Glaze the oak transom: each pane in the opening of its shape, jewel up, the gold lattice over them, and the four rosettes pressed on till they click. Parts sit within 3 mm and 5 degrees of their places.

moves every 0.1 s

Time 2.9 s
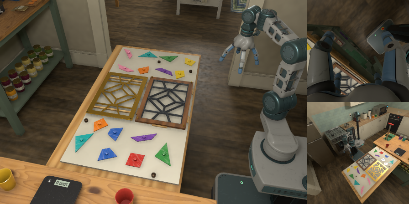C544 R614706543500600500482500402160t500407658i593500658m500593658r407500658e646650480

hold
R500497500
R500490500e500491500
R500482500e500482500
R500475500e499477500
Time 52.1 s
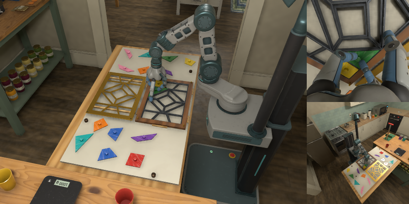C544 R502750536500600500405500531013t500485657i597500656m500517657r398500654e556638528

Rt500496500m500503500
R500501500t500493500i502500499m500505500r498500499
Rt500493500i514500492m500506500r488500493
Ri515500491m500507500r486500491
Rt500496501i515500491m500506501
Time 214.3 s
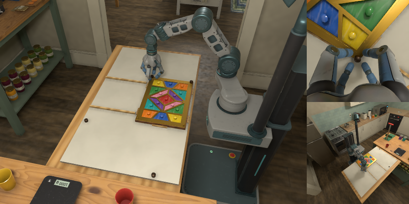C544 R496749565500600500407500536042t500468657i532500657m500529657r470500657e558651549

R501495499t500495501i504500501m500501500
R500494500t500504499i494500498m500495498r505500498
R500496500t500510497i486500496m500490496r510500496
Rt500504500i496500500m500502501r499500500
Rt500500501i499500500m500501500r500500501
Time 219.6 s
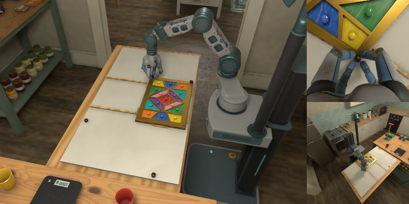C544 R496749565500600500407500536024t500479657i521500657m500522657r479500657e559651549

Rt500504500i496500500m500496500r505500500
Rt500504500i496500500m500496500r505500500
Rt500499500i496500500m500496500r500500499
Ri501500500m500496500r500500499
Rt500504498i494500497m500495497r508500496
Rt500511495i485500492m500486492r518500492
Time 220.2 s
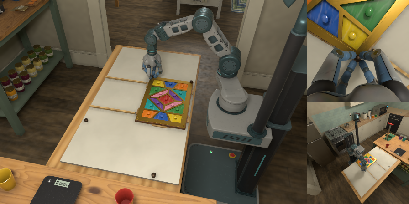C544 R496749565500600500407500536017t500481657i518500657m500517658r482500657e559651549

Rt500514494i481500490m500482490r521500490
Ri481500490m500482490r520500490
Rr520500489
Rt500512494i481500489
Ri480500489m500481489r521500488
R500499500t500513494r522500488
R500498500t500513493i479500488r522500487
R500497500m500480488r523500487
Rt500515492i476500486m500478487r525500485
Rt500516491i475501484m500476485r527501483
Rr527501483
Rr527501483
Rt500512494i481501489m500482490r521501488
Rt500504498i493500497m500494497r507500497
Rt500499500i501500500m500501500r499500500
R500498500t500497500i503500500m500503500r497500500
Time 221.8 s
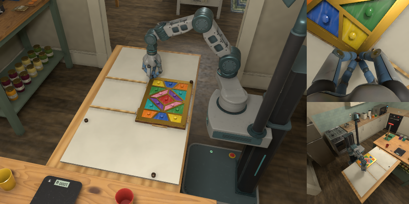C544 R496748565500600500407500536016t500482657i518500657m500517657r483500658e559651549

Rt500495500i505500500m500505500r495500500
Rt500491500i509500500m500510500r490500499
hold
Rt500496501r494500500
hold
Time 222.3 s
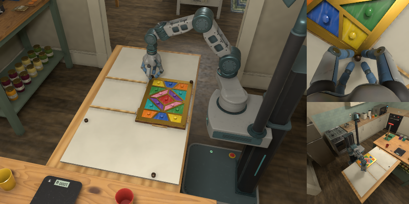C544 R496748565500600500407500536035t500473657i527500657m500527657r473500657e559651549

R500495500
R500490500t500506500i494500500m500495501r505500500
R498487498500501500500t500513500i488500500m500489501r512500500
R494488494500501501500m500489500r512500500
R482492485500502503500t500506500i495500500m500494500r505500500
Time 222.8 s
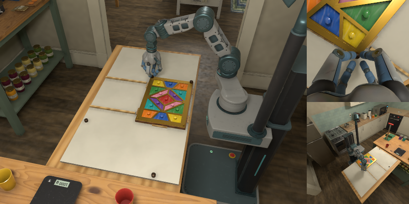C544 R495743564499600500407499537017t500483658i519500657m500519658r481500658e560650548

R470496475499503504500i498500500m500497500r502500500
R461500468499504505500t500504498i495500498m500494498r505500498
R458500465499504505500t500501500i497500500m500497500r503500500
R458500464499504506500t500504499i495500498m500495498r505500498
R457500464499504506500t500499501i500500501m500500501r500500501e475512486
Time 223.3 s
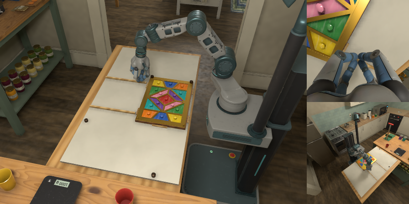C544 R475742548491600499410492543008t500487657i514500657m500514657r486500657e549652542

R457501464499504506500
R457501464499504506500
R457500464499505506500t500499500m500501500
R457500464499505506500
R457500464499504507500
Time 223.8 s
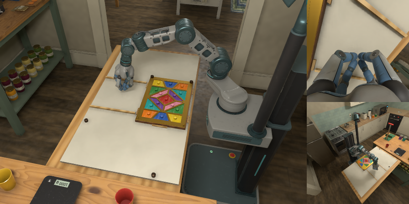C544 R452743530481598498415485551010t500486658i514500658m500514657r485500658e534659533

R457500464499504507500
R457500464498504506500
R457500464498504506500
R457501465498504506500e471521477
R457501464499504506500e472523474
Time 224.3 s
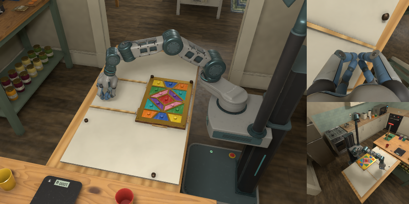C544 R429743511471596497421478558010t500486657i514500658m500515657r485500658e518667521

R457501464499504506500e472524472
R457500464498504507500
R460500467498504507500
R464501471498503506500
R472502477499502504500
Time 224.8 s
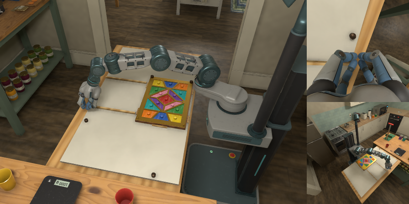C544 R408743493462592496428473564010t500486658i514500658m500515657r485500658e504680506

R481503485
R491502493
hold
R499499501
hold
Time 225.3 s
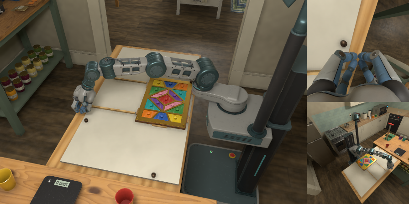C544 R403744489460592496429472565010t500486658i514500658m500515657r485500658e500684502

hold
R499505490
R498509481
R497512475
R497512479
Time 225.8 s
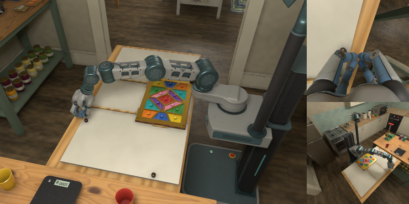C544 R402747482460592496429472565010t500486657i514500658m500515657r485500658e499686497

R498512487
R499512495
R500509500
R501505500
R504502500500500498500
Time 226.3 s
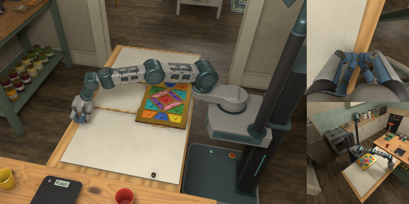C544 R401752479460592496429472565010t500486657i514500658m500515657r485500658e498689495

R508500501500500496500
R515500502501500492500
R522501502501500489500
R527501502501500489500e503493503
R530501503501500491500e509487508
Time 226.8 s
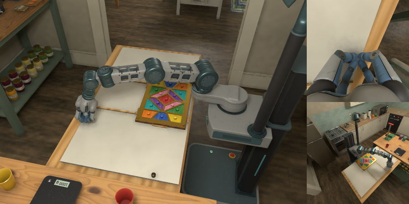C544 R410752479473596498426481564009t500486657i514500658m500515657r487500657e499686495

R530501504t500498501e514481512
R527501503500500498500r498500501e518481514
R521500502
R514500501
R504498500
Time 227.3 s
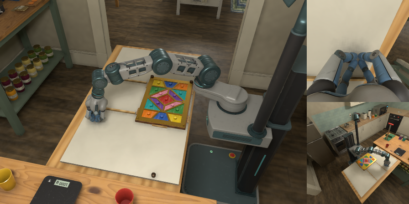C544 R423752481477597498425484564010t500486657i514500658m500515657r486500657e506678500

R497494499
R494488500
R496484499500499499500t500495500i506500500m500506500r494500500
R500485501501495497500t500484499i517500500m500517500r483500499
R504490500503490493500
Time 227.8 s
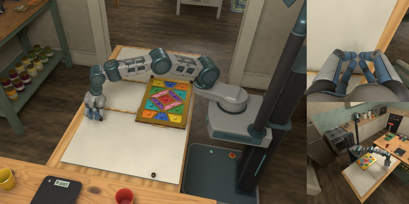C544 R422746481479598498423485562022t500479658i520500658m500520657r480500658e505677499

R510495501504485489500
R515498501504482487500t500496500r495500500
R516499502502484488500
R514500501501489491500
R508500501501494495500
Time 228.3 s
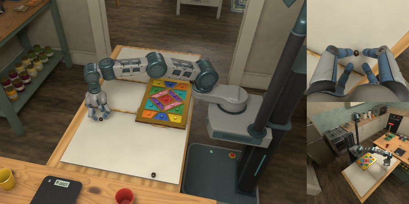C544 R429745481499600500408499539044t500469657i531500658m500531657r468500657e500680496

hold
R501500500
hold
hold
R499506500t500509500i495500500m500495500r510500500
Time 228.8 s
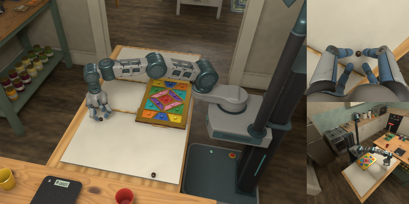C544 R430745481500600500407500537044t500469657i531500658m500531657r468500657e500680495

R499512500
R500513500t500505500i495500500r505500500
R500511500t500503500i495500500m500495500r504500500
R500510500i495500500m500495500
R500510500i498500499m500499499r502500499
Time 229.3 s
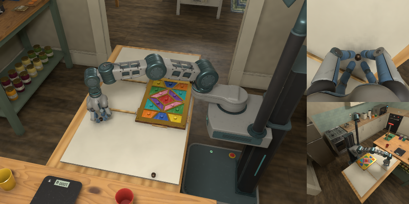C544 R429752481500600500407500537027t500477657i524500658m500524657r478500657e500682496

R500508501t500504498i494500497m500494497r507500497
R500506501t500501500i499500500m500498500r501500500
Rr499500501
Rt500498502
Rt500501500i499500500m500499500r501500500
Rt500504498i493500497m500494497r508500497
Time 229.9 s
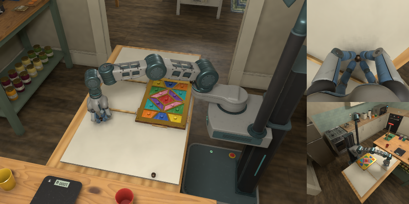C544 R429753481500600500407500537022t500480657i521500657m500521657r480500657e500683496

Rt500506497i490500496m500491496r511500496
Rr509500496
hold
R502498500
R505492500
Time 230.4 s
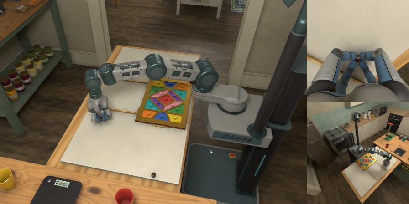C544 R430753481500600500407500537016t500482656i518500656m500518655r483500656e500682496

R515488499e514485509
R531489499m500495498
R545490500
R552488499
R555487498
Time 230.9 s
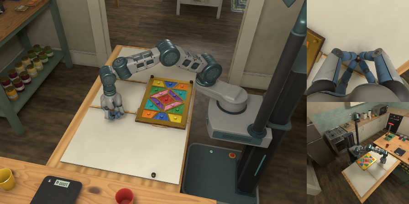C544 R449747481499600500407499537016t500482656i518500656m500518655r483500656e514668503

R556487499
R554489499
R549494499
R540500499
R529503499t500503499
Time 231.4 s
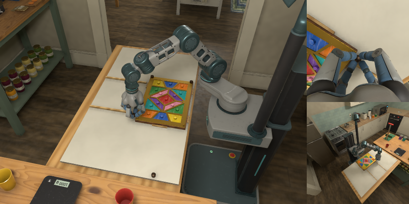C544 R474744480499600500407499537016t500482656i518500656m500518655r483500656e534653509

R518504499
hold
hold
hold
R500500500
hold
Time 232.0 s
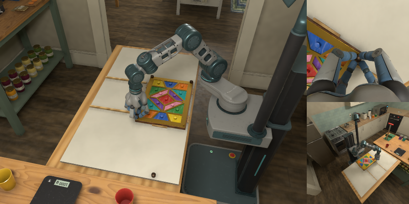C544 R477745480500600500407500537016t500482656i518500656m500518655r483500656e537652510

R500503500
R500507500
R500508500
R500507500
R500506500
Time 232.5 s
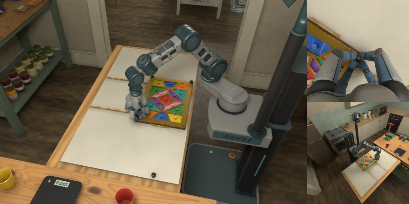C544 R478748480500600500407500537016t500482656i518500656m500518655r483500656e536653509

R500505500i492500496
hold
hold
R500503500t500509496i485500492m500487493r516500492
R500504500t500516491i474500484m500476485r526500483
R500506500t500518489i471500481m500473482r530500480e499505500
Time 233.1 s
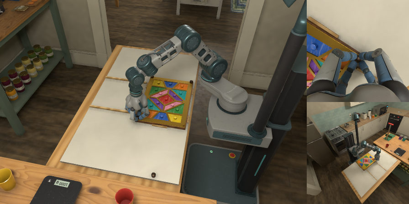C544 R478749480500600500407500537014t500484655i517500655m500517655r484500655e536653509

R500508500e499505500
R499508500i471500481e499504500
hold
Rt500518490m500473482
R499509500
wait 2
R499506500
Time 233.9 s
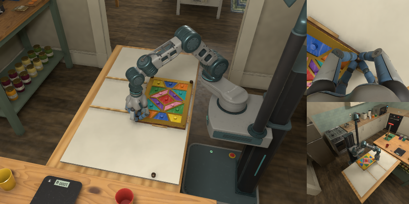C544 R478749480500600500407500537013t500484655i517500655m500516654r485500655e536654509

R500501500
R500499500
R500497500
hold
hold
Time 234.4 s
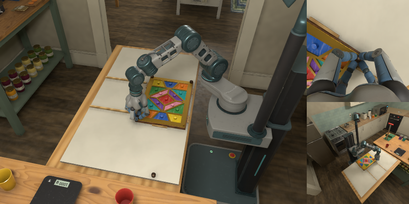C544 R478748480500600500407500537013t500484655i517500655m500516654r485500655e536654510

hold
R499497500t500516491i474500484m500476485r526500483
R499494500t500512494i480500488m500481489r521500488
R500492499t500509495i484500491m500485492r517500491
R500492500t500507497i486500493m500488494r514500493
R500494500t500506497i489500494m500490495r512500494
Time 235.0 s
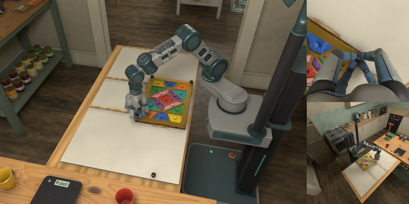C544 R478746480500600500407500537014t500483655i517500655m500517655r484500655e537653510

Rt500505498i490500496m500491496r511500495
Ri491500496m500492496r510500495
Rt500504498i492500496m500493496r509500495
Rm500493497r509500496
R500502500i492500496m500494497r508500496
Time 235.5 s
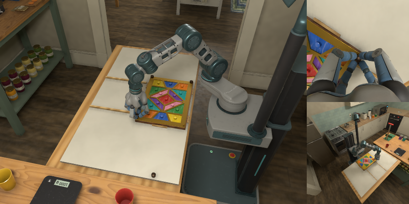C544 R477745480500600500407500537016t500483655i518500656m500517655r484500656e537652510

R501506500
R501508500i493500496
R501507500t500504499i493500497
R500506501
R500506501r507500496
